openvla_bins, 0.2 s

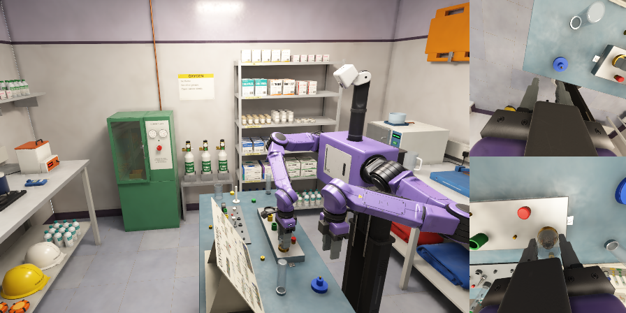R 208 356 1170, 1 95 32, 25 30 -92, 44. L 317 312 916, 2 95 32, -23 -30 92, 36. Base. Camera 792, -1 -95 -32

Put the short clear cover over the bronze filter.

128 128 128 129 208 155 92 128 128 128 128 128 128 97 128 128 128
